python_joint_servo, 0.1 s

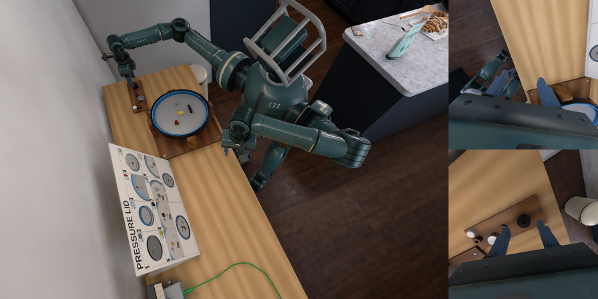R joints -7 104 4 71 -76 92 -157, 359 -638 64, 0 0 -100, -65 -76 0, 56. L joints 139 27 -108 102 -47 89 -77, 371 79 194, 0 0 -100, 58 -82 0, 60. Torso joints 259. Base. Camera 685 273 901, -37 -30 -88, -67 74 3
right.servo_j([-0.114, 1.811, 0.074, 1.236, -1.326, 1.606, -2.747])
right.gripper.move(0.056)
left.servo_j([2.418, 0.465, -1.879, 1.776, -0.824, 1.550, -1.345])
left.gripper.move(0.060)
torso.move(0.259)
base.move(0.000, 0.000, 0.000)

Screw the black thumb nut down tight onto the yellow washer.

right.servo_j([-0.112, 1.808, 0.071, 1.239, -1.329, 1.603, -2.743])
left.servo_j([2.418, 0.465, -1.879, 1.775, -0.824, 1.550, -1.345])
